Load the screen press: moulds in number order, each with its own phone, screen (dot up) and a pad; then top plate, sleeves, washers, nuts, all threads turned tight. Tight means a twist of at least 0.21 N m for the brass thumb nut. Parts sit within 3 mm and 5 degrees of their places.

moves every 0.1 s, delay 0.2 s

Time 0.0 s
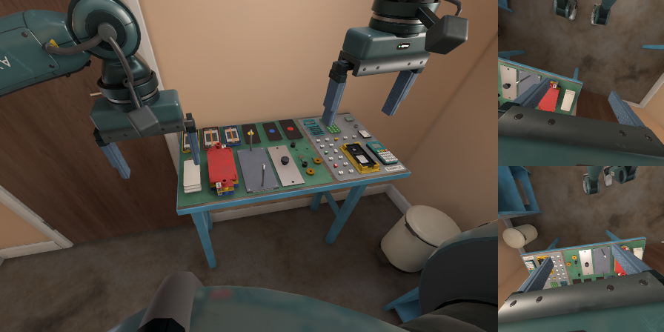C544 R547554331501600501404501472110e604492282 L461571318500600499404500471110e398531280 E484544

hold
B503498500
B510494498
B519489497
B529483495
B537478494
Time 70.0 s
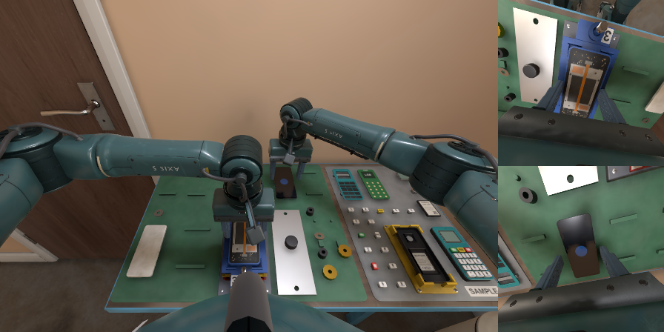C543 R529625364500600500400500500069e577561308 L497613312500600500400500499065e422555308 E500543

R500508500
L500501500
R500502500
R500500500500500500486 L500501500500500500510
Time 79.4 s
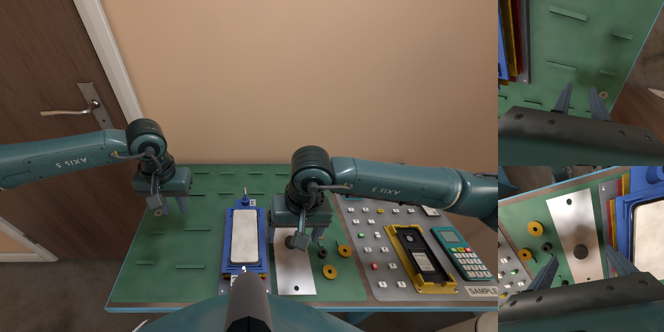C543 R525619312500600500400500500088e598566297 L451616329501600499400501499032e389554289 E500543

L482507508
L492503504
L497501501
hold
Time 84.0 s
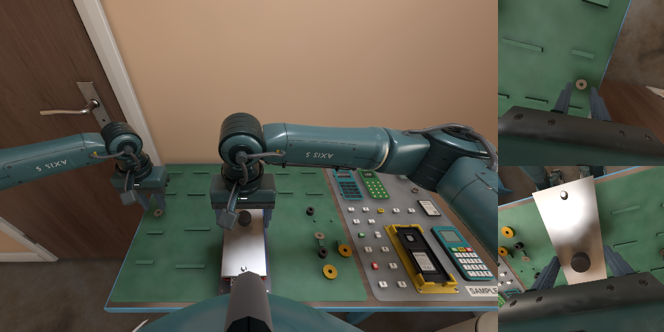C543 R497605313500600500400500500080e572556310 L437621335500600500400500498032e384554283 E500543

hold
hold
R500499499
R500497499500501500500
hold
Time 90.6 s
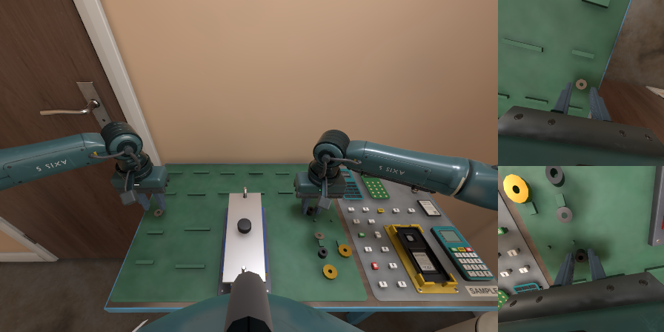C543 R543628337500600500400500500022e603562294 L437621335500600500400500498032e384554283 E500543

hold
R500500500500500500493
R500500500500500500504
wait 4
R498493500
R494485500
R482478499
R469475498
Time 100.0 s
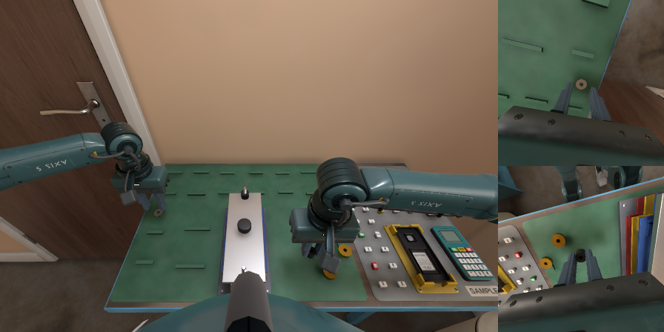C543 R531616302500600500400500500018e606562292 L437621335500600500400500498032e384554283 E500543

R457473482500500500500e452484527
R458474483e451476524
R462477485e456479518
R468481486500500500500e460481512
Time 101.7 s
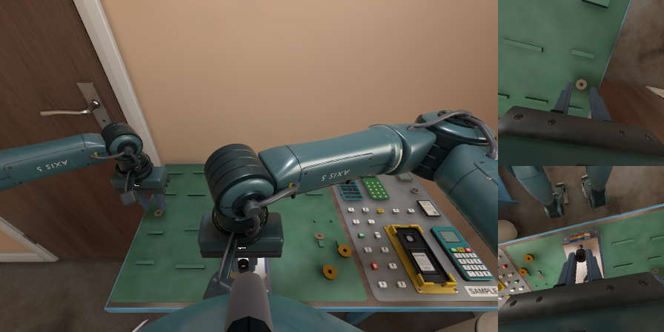C543 R497601289500600500400500500018e569551311 L437621335500600500400500498032e384554283 E500543

R500506500
hold
hold
hold
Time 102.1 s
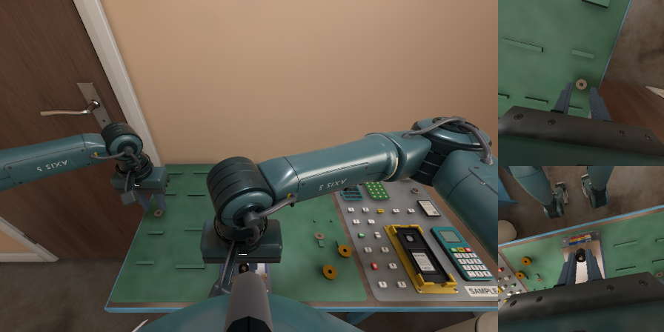C543 R497605289500600500400500500018e569553311 L437621335500600500400500498032e384554283 E500543

R500503500 L500504501
R500507500 L499509502
R500508500 L499514501
R500507500 L500516501
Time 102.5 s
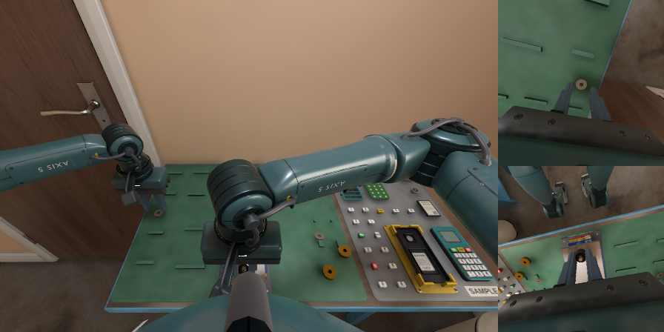C543 R497606289500600500400500500018e569553311 L437622335500600500400500498032e384555284 E500543

R500504500 L500514501
R500502500500500500510 L500509501
L500504500
R500500500
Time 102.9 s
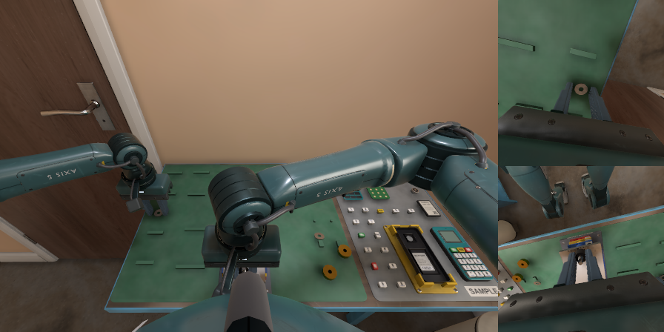C543 R497608289500600500400500500018e569555310 L437628336500600500400500498032e385557284 E500543

hold
L500501500500500500487
hold
hold
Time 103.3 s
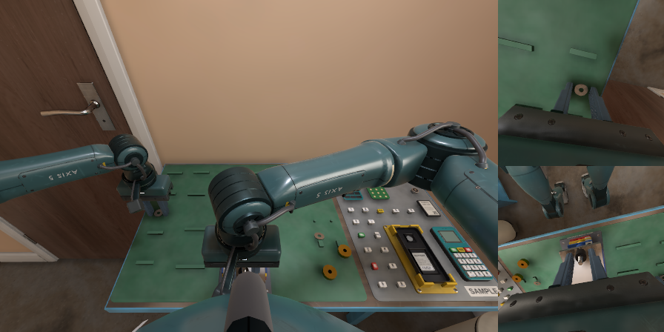C543 R497608289500600500400500500028e569555311 L437629336500600500400500498032e385557284 E500543

hold
hold
hold
R500493500 L502494500
R500483500 L507486500
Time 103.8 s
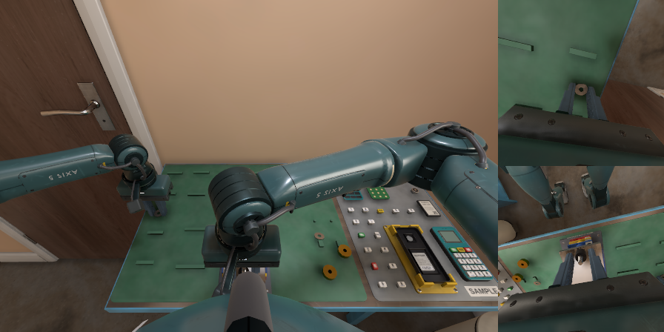C543 R497608289500600500400500500028e569555311 L436629336500600500400500498022e385557284 E500543

R501470501 L520480500e507491510
R504461502499500500504 L534478499
R512465507498499500500 L543478499
R520477512498497500500 L546478499
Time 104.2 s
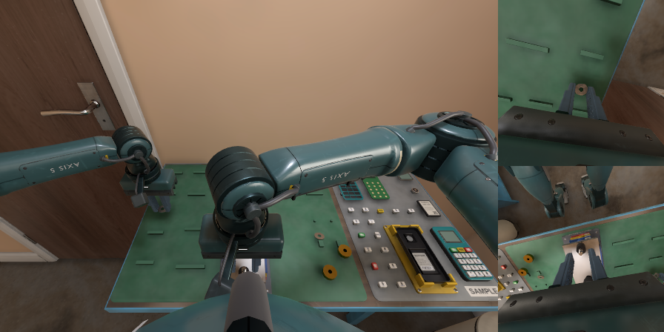C543 R497599289500600500400500500028e569551311 L443622336500600500400500499022e387555286 E500543

R529496518497496499500 L547477499
R534513522496496499500 L547477499
R536524524495495500500 L548477499
R536528524496495500500 L548477499
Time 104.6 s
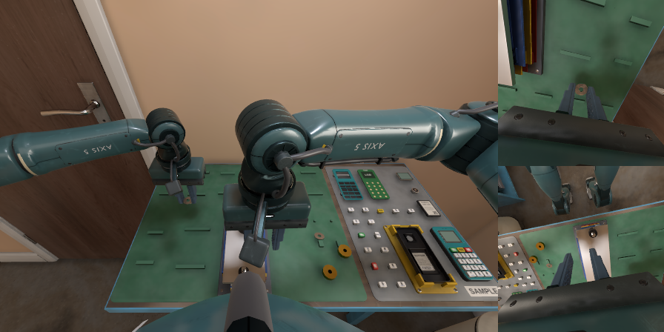C543 R507592296500600496400500496032e578546309 L462613335500600500400500499022e397553296 E500543

R536529523496496500500 L547478499
R535528522496496499500 L546478499
R534528523496495499500 L542480499
R534527523496495500500 L534485499
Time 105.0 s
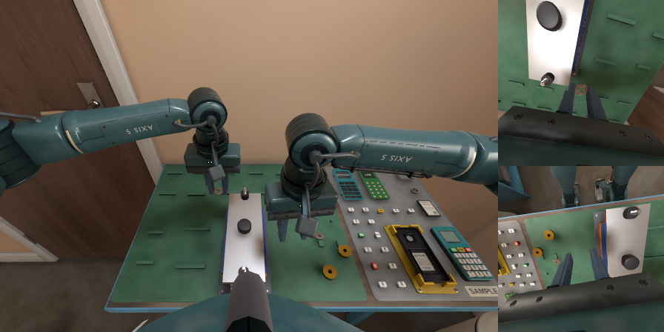C543 R523604306501599489401500489032e595553302 L483603335500600500400500499022e412550305 E500543

R534527522496496500500 L522495500
R532525521497496500500 L511503500
R524519516498497499500 L504505500
R514512510499498500500
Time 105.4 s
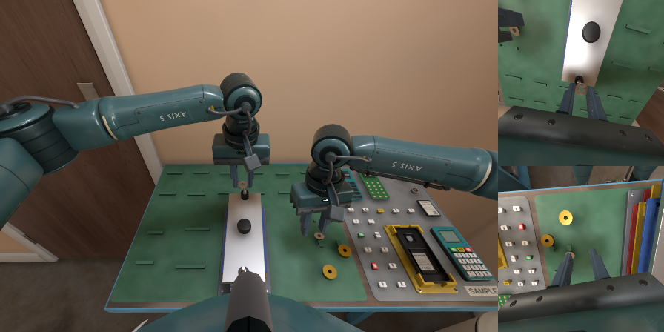C543 R539617316503599483402500483032e604557295 L496598335500600500400500499022e425547310 E500543

R506505505
R502501502
R500500500500500499500
R500500500
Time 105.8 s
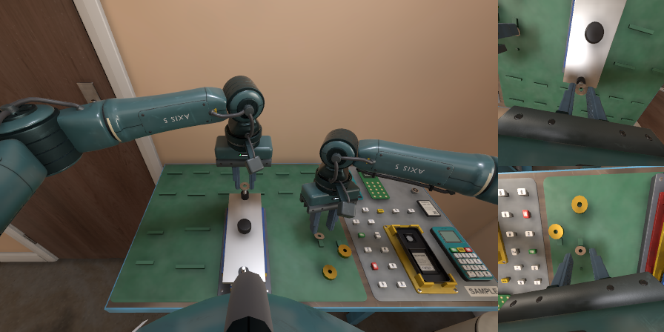C543 R544621319503598482402499480032e607558292 L497599335500600500400500499022e426548310 E500543

hold
R500500500499502500500 L500500501
R500502500498504500500 L501502501
R500505501496508500500 L501507500
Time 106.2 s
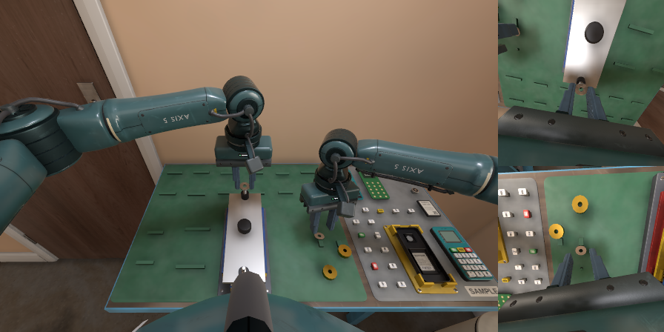C543 R544621319504598482402500480032e607558292 L496599335500600500400500499022e426548310 E500543

R501507501494511500500 L500512500
R501506501493511499500 L500513500
R500506500495509499500 L500511500
R500509498497505500500 L500507500
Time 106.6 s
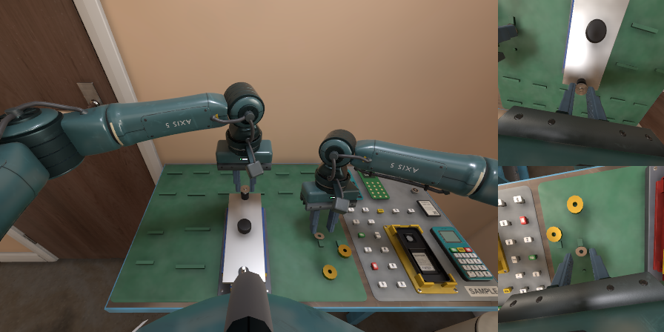C543 R545623320501597474400500493032e606560293 L497602335500600500400500499022e427549310 E500543

R500512497499502500500 L500504500
R500512497
R500509497 L499501500500500500510
R500505498500500500500
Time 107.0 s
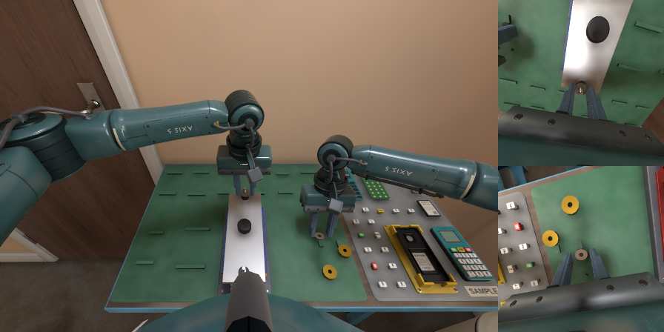C543 R545628319500596470400500500032e605562293 L497605335500600500400500499022e427551310 E500543

L500500500
hold
R500500500500500500487
hold
hold
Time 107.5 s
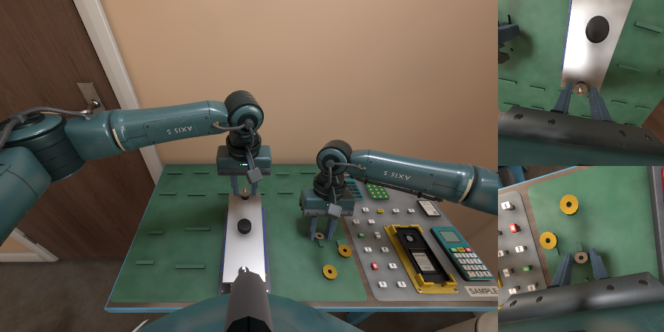C543 R545629318500596471400500500032e605563292 L497605335500600500400500499032e426551310 E500543

hold
hold
R500500500500500500495
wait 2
R500493500 L500493500
R497484498 L499484500
R487477491502500500500e499490504 L493473500500503500500
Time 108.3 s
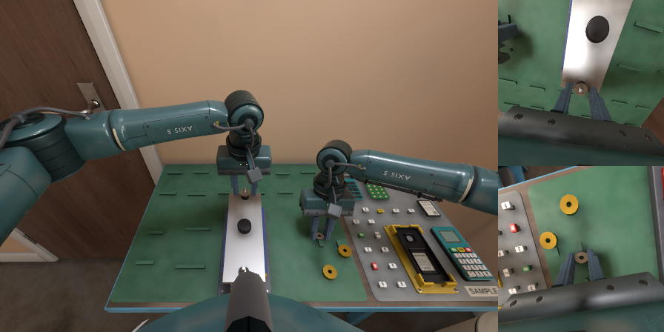C543 R545629318500596471400500500023e605563292 L497605335500600500400500499032e427551310 E500543

R476474484505500500500e495489507 L484468500500506500505
R467475479506500500500e490491510 L473475500500511500500
R463477476506500500500 L464487499500515500500
R462479475507500500500 L460497500500517500500
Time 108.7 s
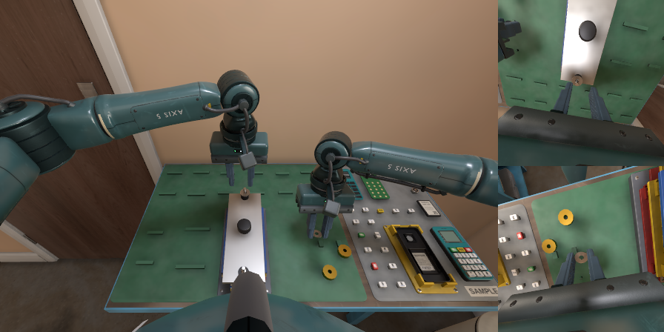C543 R539620314500597474400500500023e605559294 L493595335500600500400500503033e423546309 E500543

R462479476507500500500 L459502500500517501500
R462479476507500500500 L458505499500517501500
R462479475507500500500 L457505499500517500500
R462479475507500500500 L458504500500517500500
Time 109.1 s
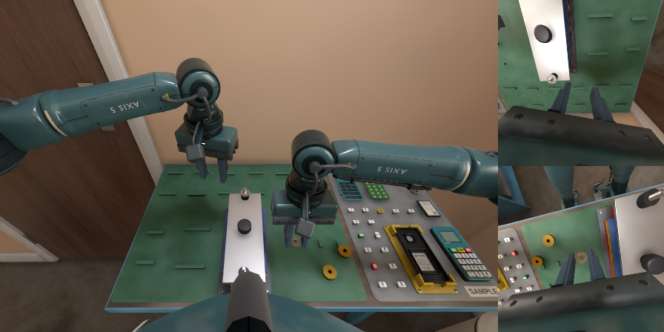C543 R522611304500599485400500500023e596557300 L477592335500600500404500527037e409545304 E500543

R462479477507500500500 L459504500500517501500
R467483480506500500500 L460504500499517501500
R473488483504500500500 L462504500499516500500
R483498489503500500500 L472503500500512500500
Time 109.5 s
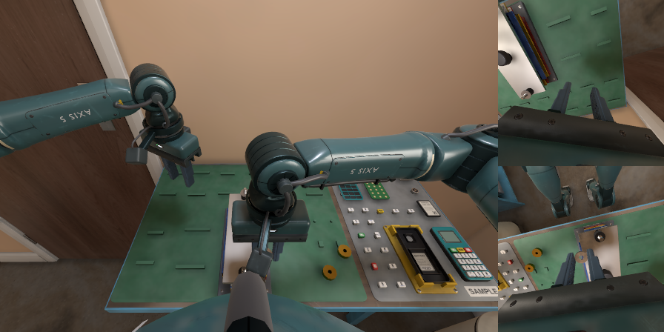C543 R505601293500600495400500500023e579553309 L458594335500600500414500551037e395546295 E500543

R492507495 L483501500500508501500
R498507499 L492500500
R500503500
hold
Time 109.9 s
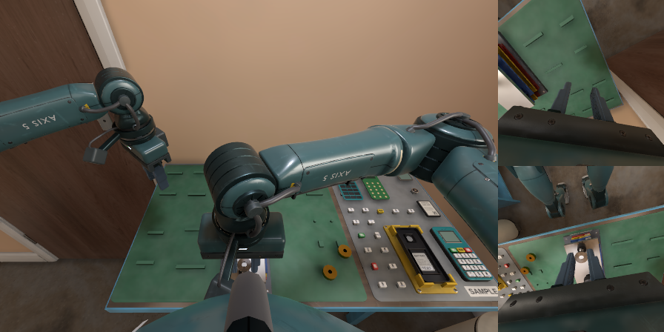C543 R497600288500600500400500500023e568552311 L446595334500600500425500566037e388546288 E500543

hold
hold
R500502501
R500507501
R500512500
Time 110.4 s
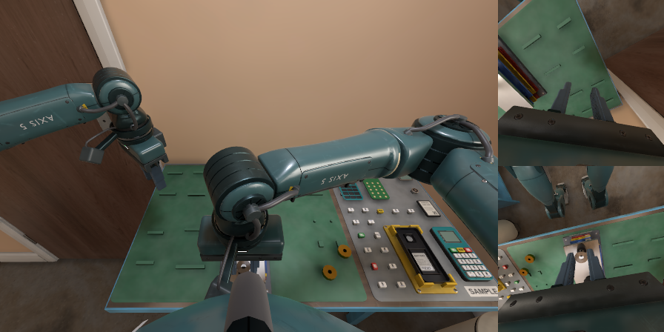C543 R497600288500600500400500500023e568552311 L445595334500600500425500566037e387546288 E500543

R500513500
R500511500
R500507500
R500504500
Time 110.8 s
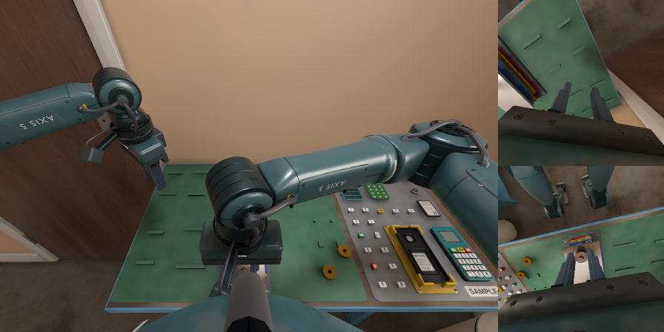C543 R497605288500600500400500500023e569554311 L445595334500600500425500566037e387546288 E500543

hold
R500501500500500500510
R500501500500500500509
R500500500
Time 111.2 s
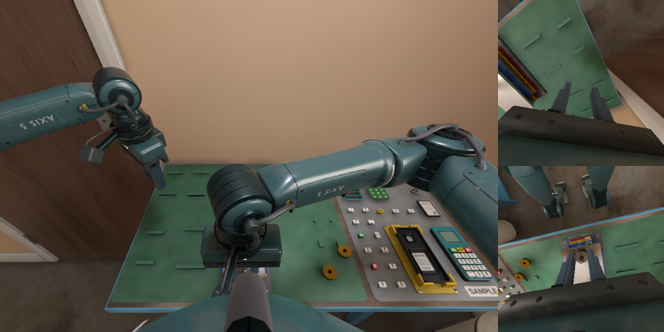C543 R497607288500600500400500500023e569555311 L445595334500600500425500566037e387546288 E500543

hold
hold
hold
R500493500
R501484500
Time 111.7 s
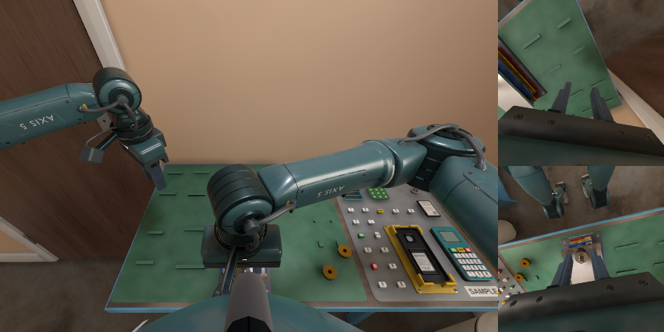C543 R497607288500600500400500500032e569555310 L445595334500600500425500566037e387546288 E500543

R505474501500499500500
R511469502500497500505
R521478503500495500500
R530493505500493500500
